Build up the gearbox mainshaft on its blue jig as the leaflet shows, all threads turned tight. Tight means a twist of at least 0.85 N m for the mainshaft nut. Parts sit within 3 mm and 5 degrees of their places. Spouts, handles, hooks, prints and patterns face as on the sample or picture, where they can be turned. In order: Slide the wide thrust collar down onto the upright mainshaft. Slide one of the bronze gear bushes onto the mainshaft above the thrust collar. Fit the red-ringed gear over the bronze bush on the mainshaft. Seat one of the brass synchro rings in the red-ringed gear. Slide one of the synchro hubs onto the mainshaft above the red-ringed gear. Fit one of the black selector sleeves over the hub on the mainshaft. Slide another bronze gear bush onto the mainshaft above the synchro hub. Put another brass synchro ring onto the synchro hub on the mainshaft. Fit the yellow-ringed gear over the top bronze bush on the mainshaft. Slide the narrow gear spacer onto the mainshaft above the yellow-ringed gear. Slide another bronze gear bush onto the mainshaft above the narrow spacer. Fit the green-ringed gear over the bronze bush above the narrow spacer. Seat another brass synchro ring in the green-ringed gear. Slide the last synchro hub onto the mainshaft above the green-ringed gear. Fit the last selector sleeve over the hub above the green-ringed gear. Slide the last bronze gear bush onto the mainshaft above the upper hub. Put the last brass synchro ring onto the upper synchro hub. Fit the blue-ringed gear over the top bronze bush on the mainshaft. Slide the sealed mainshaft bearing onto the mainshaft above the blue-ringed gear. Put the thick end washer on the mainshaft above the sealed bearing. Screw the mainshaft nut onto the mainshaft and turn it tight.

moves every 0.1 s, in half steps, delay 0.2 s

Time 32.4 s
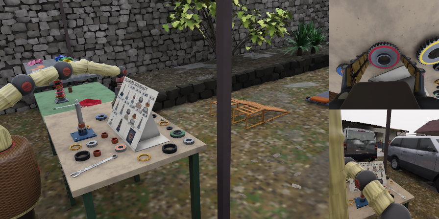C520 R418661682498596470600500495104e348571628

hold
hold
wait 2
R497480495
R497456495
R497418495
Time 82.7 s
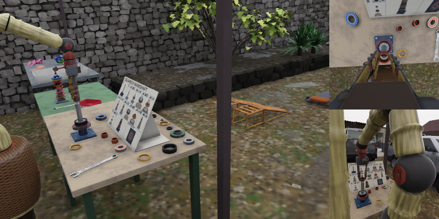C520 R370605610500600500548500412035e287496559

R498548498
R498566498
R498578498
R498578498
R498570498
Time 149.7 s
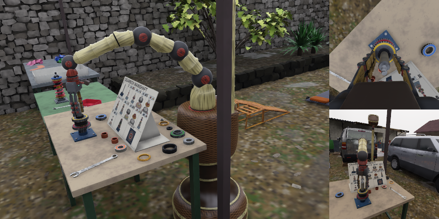C520 R370626608500600500511500599056e470532633

R585548473500476498500
R583556475500480500500
R581558474500480500500
R578560478500478500500
R563566483500482498500
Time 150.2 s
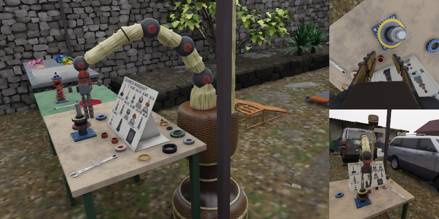C520 R388630602500600500492500600054e482523631

R543570489500488498500
R522560494
R511542498498496500500
R504518501
hold
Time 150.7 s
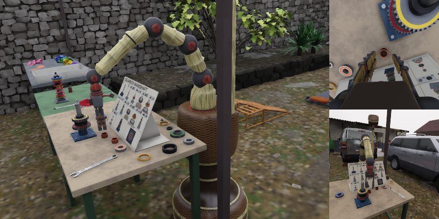C520 R402648598500600501479500598054e486523629

hold
hold
hold
hold
R500496502
hold
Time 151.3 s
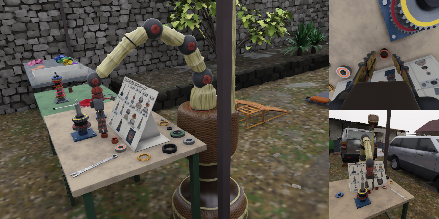C520 R402650598500600500478500598054e485524629

hold
hold
R502508500
R502520498
R502530500
R500530500500500500491
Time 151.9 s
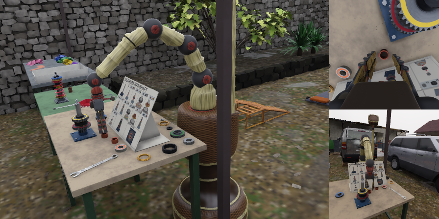C520 R402652598500600500478500598054e485524629

R502526502
R502518500
R504508501
hold
hold
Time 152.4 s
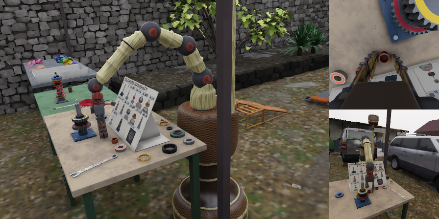C520 R402659598500600500479500598046e482528627

R500496502500500500460
R500496502500500500460
R502496500500500500460
R502496500500500500464
hold
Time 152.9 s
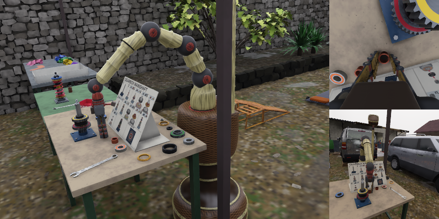C520 R402659598500600500479500598036e481528627

hold
hold
hold
R502478500
R502458500
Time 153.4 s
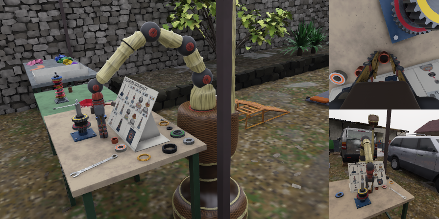C520 R402659598500600500478500598035e481528627

R502426500
R502408502
R500390502
R500388502500500500500
R498386500
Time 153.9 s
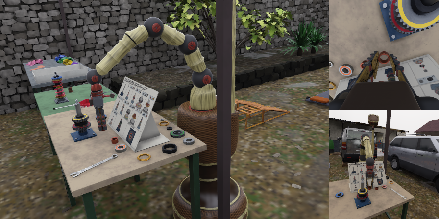C520 R402644598500600500478500598035e486522629

R496388501
R482390506
R467396513
R445408519
R425424525
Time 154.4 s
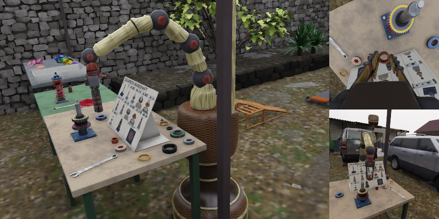C520 R400616599500600500478500598035e494514632

R412442530
R405454533
R405462533
R414468529
R442490521
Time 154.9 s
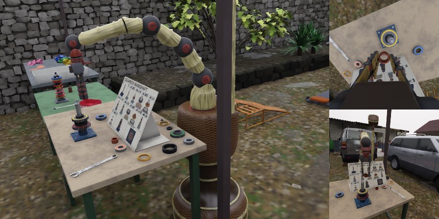C520 R382601604501600500478501598035e482520633

R469510512
R491512504
R500502500
R504496499
hold
